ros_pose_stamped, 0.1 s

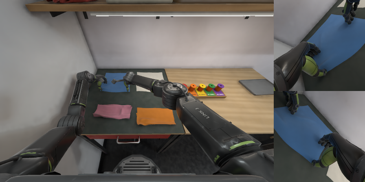R 657 84 839, 6 1 -100, 97 24 6, 64, tips 15 7 124, 21 86 125, 4 86 125, -13 87 122, -27 89 109. L 664 280 839, 5 -2 -100, -97 25 -6, 63, tips 15 -8 124, 21 -86 125, 4 -86 125, -13 -87 122, -28 -89 109. Base. Head 0 49. Camera 103 2 1414, 66 0 -75, 0 -100 0
right_pose: {position: {x: 0.6567, y: 0.0838, z: 0.8388}, orientation: {x: 0.615, y: 0.788, z: 0.023, w: 0.022}}
right_gripper: {position: 0.0637}
right_thumb: {thumb_x: 0.0153, thumb_y: 0.0074, thumb_z: 0.1244}
right_index: {index_x: 0.0210, index_y: 0.0859, index_z: 0.1255}
right_middle: {middle_x: 0.0038, middle_y: 0.0864, middle_z: 0.1252}
right_ring: {ring_x: -0.0126, ring_y: 0.0865, ring_z: 0.1216}
right_little: {little_x: -0.0273, little_y: 0.0891, little_z: 0.1091}
left_pose: {position: {x: 0.6641, y: 0.2803, z: 0.8387}, orientation: {x: -0.613, y: 0.789, z: -0.023, w: 0.015}}
left_gripper: {position: 0.0631}
left_thumb: {thumb_x: 0.0151, thumb_y: -0.0079, thumb_z: 0.1239}
left_index: {index_x: 0.0209, index_y: -0.0861, index_z: 0.1251}
left_middle: {middle_x: 0.0038, middle_y: -0.0860, middle_z: 0.1251}
left_ring: {ring_x: -0.0126, ring_y: -0.0868, ring_z: 0.1217}
left_little: {little_x: -0.0275, little_y: -0.0887, little_z: 0.1094}
base: {forward: 0.0000, left: 0.0000, turn_left: 0.000}
head: {pan: -0.001, tilt: 0.850}

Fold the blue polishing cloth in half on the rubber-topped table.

right_pose: {position: {x: 0.6564, y: 0.0841, z: 0.8353}, orientation: {x: 0.615, y: 0.788, z: 0.023, w: 0.022}}
right_gripper: {position: 0.0641}
right_thumb: {thumb_x: 0.0155, thumb_y: 0.0076, thumb_z: 0.1243}
right_index: {index_x: 0.0209, index_y: 0.0859, index_z: 0.1254}
right_middle: {middle_x: 0.0038, middle_y: 0.0859, middle_z: 0.1252}
right_ring: {ring_x: -0.0125, ring_y: 0.0865, ring_z: 0.1216}
right_little: {little_x: -0.0270, little_y: 0.0885, little_z: 0.1092}
left_pose: {position: {x: 0.6651, y: 0.2803, z: 0.8342}, orientation: {x: -0.613, y: 0.789, z: -0.024, w: 0.015}}
left_gripper: {position: 0.0630}
left_thumb: {thumb_x: 0.0152, thumb_y: -0.0077, thumb_z: 0.1239}
left_index: {index_x: 0.0209, index_y: -0.0863, index_z: 0.1251}
left_middle: {middle_x: 0.0039, middle_y: -0.0862, middle_z: 0.1251}
left_ring: {ring_x: -0.0125, ring_y: -0.0868, ring_z: 0.1217}
left_little: {little_x: -0.0277, little_y: -0.0879, little_z: 0.1094}
base: {forward: -0.0002, left: 0.0000, turn_left: 0.000}
